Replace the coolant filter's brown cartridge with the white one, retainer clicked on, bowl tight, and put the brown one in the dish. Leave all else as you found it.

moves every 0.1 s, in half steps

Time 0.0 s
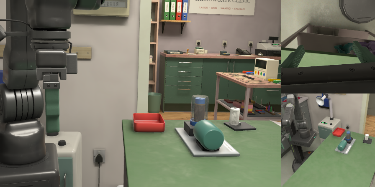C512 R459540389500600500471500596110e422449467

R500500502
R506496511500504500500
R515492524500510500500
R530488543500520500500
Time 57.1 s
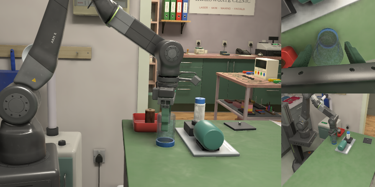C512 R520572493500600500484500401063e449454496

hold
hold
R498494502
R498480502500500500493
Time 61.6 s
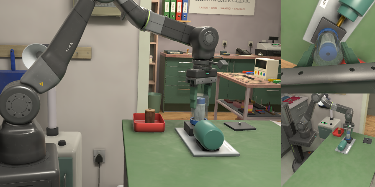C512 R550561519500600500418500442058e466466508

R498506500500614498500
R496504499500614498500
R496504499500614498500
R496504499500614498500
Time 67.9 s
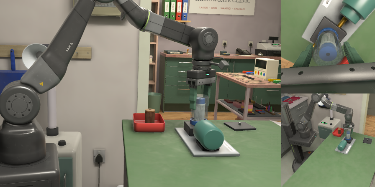C512 R550562519500600500439500421069e466466508

R498498500500388500500
R498498500500392500500
R498498500500426500500
R498498500500468500500
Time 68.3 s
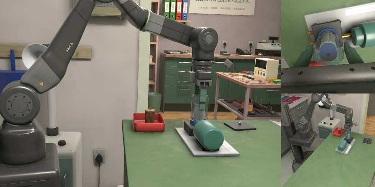C512 R550562519500600500507500400069e466466508

hold
R498500500500500500482
hold
hold
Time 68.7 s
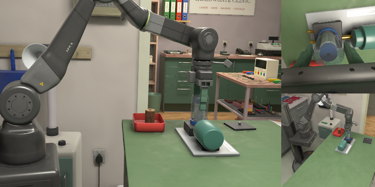C512 R550562519500600500510500400069e466466508

hold
R498498500
hold
R498498500500504500500
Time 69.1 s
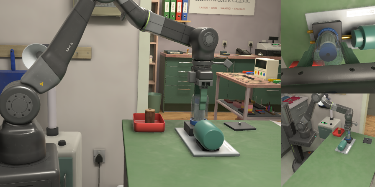C512 R550562519500600500510500400058e466466508

R498498500500536498500
R498498500500576498500
R498498500500598498500
R498498500500602498500
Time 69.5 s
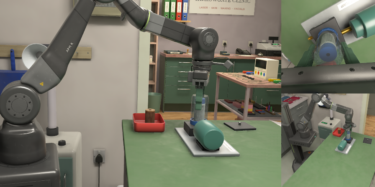C512 R550562519500600500464500407058e466466508

R498498500500604498500
R498498500500604498500
R498498500500604498500
R498498500500604498500
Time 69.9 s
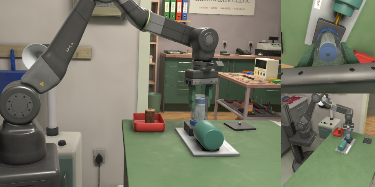C512 R550562519500600500409500458058e466466508

R498498498500604498500
R497498497498604498500
R497498497498604500500
R497498497498604500500
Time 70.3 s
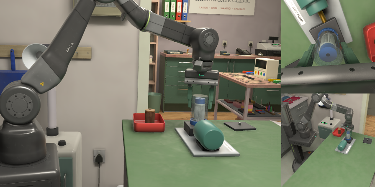C512 R551562519500600500406500533058e466466508

R497498497498604500500
R496498499498604500500
R496498499498604500500
R494498499498604500500
